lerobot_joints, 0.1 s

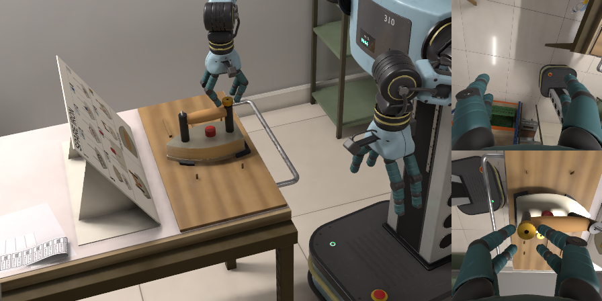R joints 97 51 -94 110 -85 90 -113, 447 -184 153, 0 0 -100, 99 -15 0, 33, tips 19 -24 131, 19 25 131, -19 24 131, -19 -24 131. L joints 149 76 -130 102 106 -105 113, 412 410 277, 0 0 -100, 0 -100 0, 112, tips 19 66 131, 19 -66 131, -19 -66 131, -19 66 131. Torso joints 581. Base. Camera 1033 1129 1057, -32 -73 -60, -90 44 -6
{"right_j1.pos": 96.9, "right_j2.pos": 50.8, "right_j3.pos": -93.6, "right_j4.pos": 109.8, "right_j5.pos": -85.1, "right_j6.pos": 90.0, "right_j7.pos": -112.5, "right_grip.pos": 29, "right_thumb_x.pos": 19.0, "right_thumb_y.pos": -24.4, "right_thumb_z.pos": 130.9, "right_index_x.pos": 18.6, "right_index_y.pos": 24.6, "right_index_z.pos": 130.7, "right_middle_x.pos": -18.6, "right_middle_y.pos": 24.2, "right_middle_z.pos": 130.9, "right_ring_x.pos": -18.6, "right_ring_y.pos": -24.2, "right_ring_z.pos": 131.2, "left_j1.pos": 148.8, "left_j2.pos": 76.3, "left_j3.pos": -129.9, "left_j4.pos": 101.6, "left_j5.pos": 105.7, "left_j6.pos": -104.9, "left_j7.pos": 112.8, "left_grip.pos": 100, "left_thumb_x.pos": 18.6, "left_thumb_y.pos": 66.1, "left_thumb_z.pos": 131.1, "left_index_x.pos": 18.6, "left_index_y.pos": -66.1, "left_index_z.pos": 131.0, "left_middle_x.pos": -18.6, "left_middle_y.pos": -66.1, "left_middle_z.pos": 131.0, "left_ring_x.pos": -18.6, "left_ring_y.pos": 66.1, "left_ring_z.pos": 131.0, "t1.pos": 580.7, "forward.pos": 0.0, "left.pos": 0.0, "turn_left.pos": 0.0}

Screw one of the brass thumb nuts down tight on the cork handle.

{"right_j1.pos": 95.6, "right_j2.pos": 49.0, "right_j3.pos": -92.2, "right_j4.pos": 107.0, "right_j5.pos": -86.1, "right_j6.pos": 90.7, "right_j7.pos": -153.4, "right_grip.pos": 29, "right_thumb_x.pos": 19.0, "right_thumb_y.pos": -24.2, "right_thumb_z.pos": 130.9, "right_index_x.pos": 18.6, "right_index_y.pos": 24.3, "right_index_z.pos": 130.6, "right_middle_x.pos": -18.6, "right_middle_y.pos": 23.7, "right_middle_z.pos": 131.2, "right_ring_x.pos": -18.6, "right_ring_y.pos": -24.6, "right_ring_z.pos": 131.3, "left_j1.pos": 148.8, "left_j2.pos": 76.3, "left_j3.pos": -129.9, "left_j4.pos": 101.6, "left_j5.pos": 105.7, "left_j6.pos": -104.9, "left_j7.pos": 112.8, "left_grip.pos": 100, "left_thumb_x.pos": 18.6, "left_thumb_y.pos": 66.1, "left_thumb_z.pos": 131.1, "left_index_x.pos": 18.6, "left_index_y.pos": -66.1, "left_index_z.pos": 131.0, "left_middle_x.pos": -18.6, "left_middle_y.pos": -66.1, "left_middle_z.pos": 131.0, "left_ring_x.pos": -18.6, "left_ring_y.pos": 66.1, "left_ring_z.pos": 131.0, "t1.pos": 580.7, "forward.pos": 0.0, "left.pos": 0.0, "turn_left.pos": 0.0}
